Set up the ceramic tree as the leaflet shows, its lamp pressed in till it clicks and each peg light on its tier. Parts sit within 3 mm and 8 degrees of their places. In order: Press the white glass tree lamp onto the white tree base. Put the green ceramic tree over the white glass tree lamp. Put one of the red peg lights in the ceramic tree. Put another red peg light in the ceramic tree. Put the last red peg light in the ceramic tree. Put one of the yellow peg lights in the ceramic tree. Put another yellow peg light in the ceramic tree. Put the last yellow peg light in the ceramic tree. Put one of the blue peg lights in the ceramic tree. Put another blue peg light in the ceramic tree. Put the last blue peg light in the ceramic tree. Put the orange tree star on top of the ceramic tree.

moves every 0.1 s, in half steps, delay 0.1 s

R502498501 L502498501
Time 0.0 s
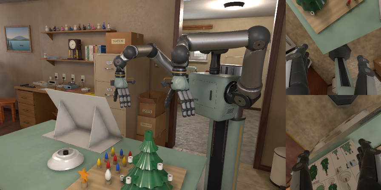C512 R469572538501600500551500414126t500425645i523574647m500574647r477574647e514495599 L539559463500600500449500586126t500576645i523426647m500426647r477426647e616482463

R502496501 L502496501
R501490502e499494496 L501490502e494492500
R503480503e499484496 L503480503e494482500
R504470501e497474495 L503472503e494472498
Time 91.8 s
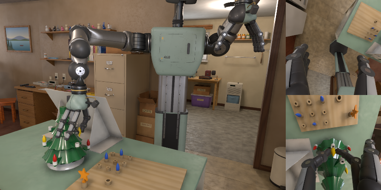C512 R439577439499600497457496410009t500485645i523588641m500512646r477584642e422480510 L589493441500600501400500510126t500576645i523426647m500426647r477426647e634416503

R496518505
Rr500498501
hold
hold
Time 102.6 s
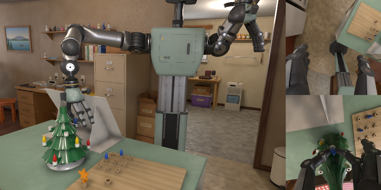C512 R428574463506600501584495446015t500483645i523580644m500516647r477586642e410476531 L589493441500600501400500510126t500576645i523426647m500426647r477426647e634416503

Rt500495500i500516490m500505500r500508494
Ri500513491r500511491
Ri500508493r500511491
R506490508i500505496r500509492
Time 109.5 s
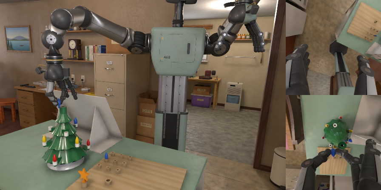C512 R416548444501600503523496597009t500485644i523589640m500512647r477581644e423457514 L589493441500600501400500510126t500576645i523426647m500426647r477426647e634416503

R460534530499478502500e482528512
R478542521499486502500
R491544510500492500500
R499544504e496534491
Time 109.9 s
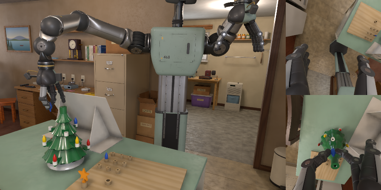C512 R406556451500600503505497600009t500485644i523589640m500512647r477581644e419462519 L588493442500600501400500510126t500576645i523426647m500426647r477426647e634416503

R501544502e496536491
R501538504499500502500e498528491
R503528505e498528491
R503514503
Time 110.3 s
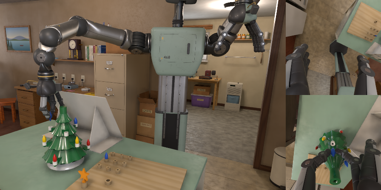C512 R405566451500600504503496600009t500485644i523589640m500512647r477581644e417468518 L589493441500600501400500510126t500576645i523426647m500426647r477426647e634416503

hold
hold
hold
hold
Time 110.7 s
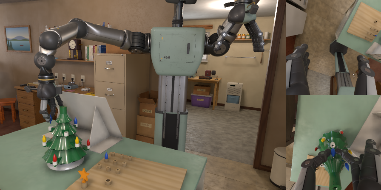C512 R405568451500600503503497600009t500485644i523589640m500512647r477581644e417471519 L589493441500600501400500510126t500576645i523426647m500426647r477426647e634416503

hold
R503496503
hold
hold
R503498503
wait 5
R501506502502500499500
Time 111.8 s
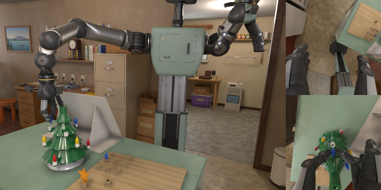C512 R405568451500600503503497600009t500485644i523589640m500512647r477581644e417471519 L589493441500600501400500510126t500576645i523426647m500426647r477426647e634416503

R499514502505500497500
R499520502504500499500
R501520502t500506498m500490496
R501516502t500502500m500496499
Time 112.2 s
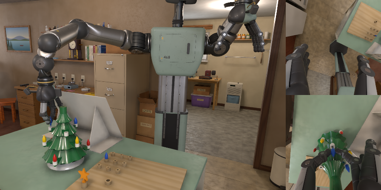C512 R405572451501600506503493600009t500485644i523589640m500512647r477581644e418473515 L589493441500600501400500510126t500576645i523426647m500426647r477426647e634416503

R501514502t500499500m500501500
hold
R503500503t500499500m500501500
hold
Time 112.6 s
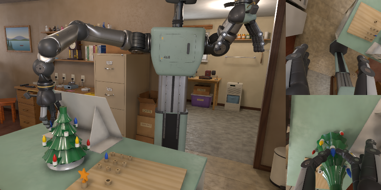C512 R405574451501600506503494600012t500484645i523589640m500513647r477581644e418474515 L589493441500600501400500510126t500576645i523426647m500426647r477426647e634416503

Rt500497500m500503500
Rt500492500i500505497m500508500r500507496
Rt500492500i500507495r500512493
Rt500495500i500509493r500515490
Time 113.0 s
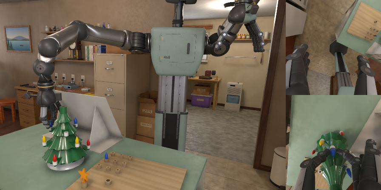C512 R405574451501600506503494600017t500481645i523590640m500516647r477582644e418474515 L589493441500600501400500510126t500576645i523426647m500426647r477426647e634416503

Rt500499500r500513490
R504494501i500507494
R504484501i500507494r500507494
R503470503i500507494
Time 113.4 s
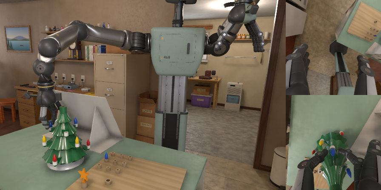C512 R405574451501600506503494600027t500477645i523596635m500521647r477595635e418474515 L589493441500600501400500510126t500576645i523426647m500426647r477426647e634416503

R503448503i500504496r500506495
R510426503i500503497
R526414503500496500500
R543412502500494500500r500502498
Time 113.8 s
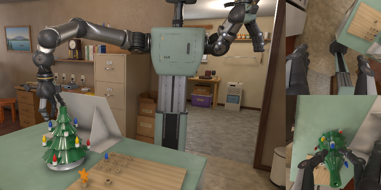C512 R405564451501600506503494600027t500477645i523601630m500521647r477600631e418469517 L589493441500600501400500510126t500576645i523426647m500426647r477426647e634416503

R563428499500492500500
R575452498500490500500e512472495
R577490499r500502498e511484491
R575524498500496500500r500503497
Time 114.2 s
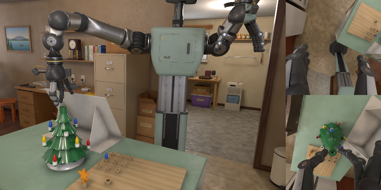C512 R418549451500600505496495600027t500477645i523603629m500521647r477600631e419462519 L589493442500600501400500510126t500576645i523426647m500426647r477426647e634416503

R575558498500500500500
R580578498
R582586498498502499500
R584586499498502499500
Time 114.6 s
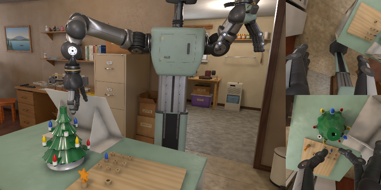C512 R437563450500600505496495600027t500477645i523603629m500521647r477600631e421468514 L589493441500600501400500510126t500576645i523426647m500426647r477426647e634416503

R581584500498504499500
R582584498
R577580499498502499500
R573578500498502499500e536536454
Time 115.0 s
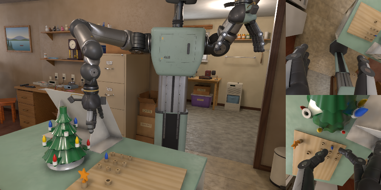C512 R452579449500600505498495600027t500477645i523603629m500521647r477600631e424474507 L589493441500600501400500510126t500576645i523426647m500426647r477426647e634416503

R552564500
R531550500498502499500
R514538502
R505528504498500499500
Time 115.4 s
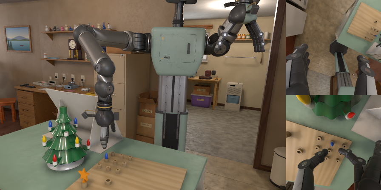C512 R464594449500600504499496600027t500477645i523603629m500521647r477600631e430481499 L589493441500600501400500510126t500576645i523426647m500426647r477426647e634416503

R501512502
R499502502
hold
hold
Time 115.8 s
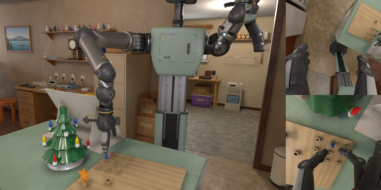C512 R464599449500600504499496600027t500477645i523603629m500521647r477600631e431484498 L589493441500600501400500510126t500576645i523426647m500426647r477426647e634416503

R501498502
hold
hold
R499498502
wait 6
R500508500t500501500m500498500r500502498
R500520500t500504499i500498502m500493498r500501499
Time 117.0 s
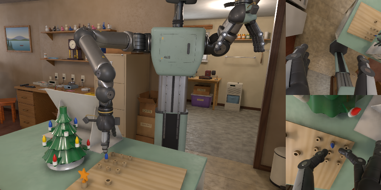C512 R464599449500600503499497600027t500477645i523603629m500521647r477600631e431484499 L589493441500600501400500510126t500576645i523426647m500426647r477426647e634416503

R499530502t500502500i500500501m500498500r500502498
R501536502t500502499m500497499
R501530502t500505499i500498502m500493498r500501499
R501520502t500502500i500500499m500498500r500503497
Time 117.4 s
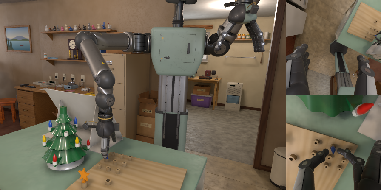C512 R464606449500600504499496600020t500479644i523602630m500517646r477599632e432487497 L589493441500600501400500510126t500576645i523426647m500426647r477426647e634416503

R501508502t500504501i500501499m500497501
Rt500503501m500498502
R501498502t500504500m500496500
Rt500505500m500495500
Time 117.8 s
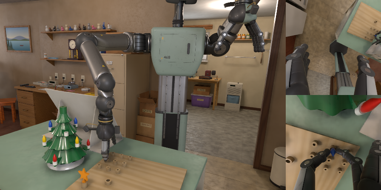C512 R464608449500600504499496600013t500483645i523600631m500513647r477599633e433489497 L589493441500600501400500510126t500576645i523426647m500426647r477426647e634416503

Rt500501500m500497499
R501488502t500504498i500501499m500492497r500503498
R501478502t500507497i500497502m500488495r500499500
R501472502t500509496i500494505m500487494r500495504
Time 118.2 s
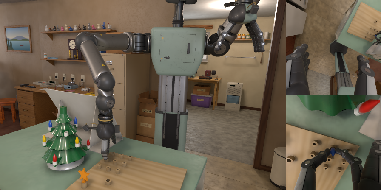C512 R464606449500600503499497600010t500484645i523600632m500512647r477600632e433489497 L589493441500600501400500510126t500576645i523426647m500426647r477426647e634416503

R501466502i500493505m500486494r500494505
R500452500500498500500i500495504r500494505
R497438497500492500500i500496502r500493505
R490424485500478500500e504452499
